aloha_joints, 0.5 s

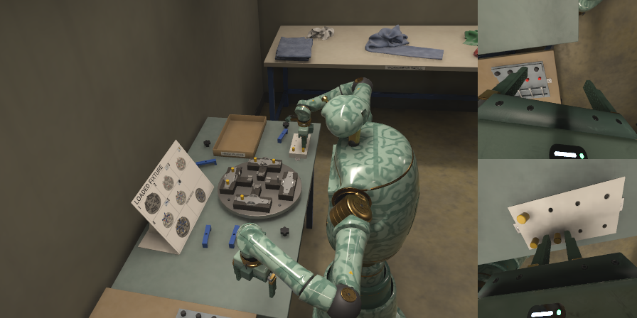R joints 67 100 -84 106 -114 77 -15, 313 -552 866, -1 0 -100, 0 -100 0, 28. L joints 132 94 -107 121 -133 133 -131, 341 451 1045, 0 0 -100, -94 34 0, 110. Torso joints 302. Base. Camera 105 1190 2126, 25 -76 -61, -97 -24 -9
[2.308, 1.649, -1.872, 2.116, -2.315, 2.318, -2.286, 1.00, 1.172, 1.747, -1.458, 1.856, -1.985, 1.351, -0.261, 0.25, 0.302, 0.000, 0.000, 0.000]

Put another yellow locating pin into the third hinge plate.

[2.308, 1.649, -1.872, 2.117, -2.315, 2.318, -2.286, 1.00, 1.168, 1.745, -1.464, 1.856, -1.984, 1.338, -0.253, 0.00, 0.302, 0.000, 0.000, 0.000]
